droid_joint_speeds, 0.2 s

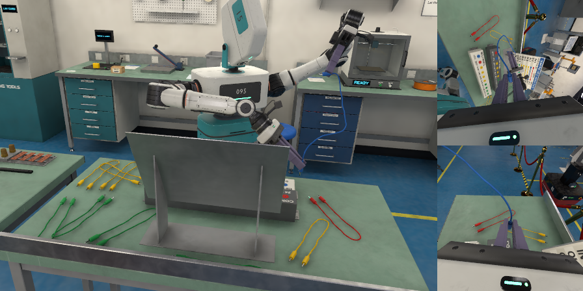R joints 108 36 -104 94 -91 38 20, 630 -36 220, 56 53 -64, 69 -73 0, 12. L joints 139 54 -96 84 -44 80 99, 472 175 481, 34 -65 -68, 71 -30 64, 13. Torso joints 354. Base. Camera 1451 -747 725, -82 41 -39, 43 90 3

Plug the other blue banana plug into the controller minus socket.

[0.00, 0.15, 0.20, -0.34, 0.56, 0.22, -0.76, 1.00, -0.27, 0.55, -0.16, 0.86, -0.21, -0.51, -0.03, 1.00, 0.000, 0.000, 0.000, 0.00]
